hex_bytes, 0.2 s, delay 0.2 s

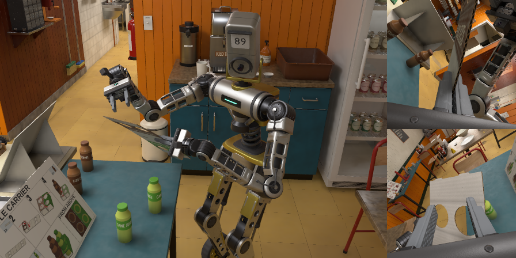R -266 519 1266, 21 31 -93, -92 39 -8, 45. L -131 665 1286, -88 1 48, 31 -75 59, 2. Base. Camera 1744, 0 44 90, 100 -1 0

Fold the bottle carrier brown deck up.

74587A7D0A4183797C9847C77E26C469D69780DFFF800800800
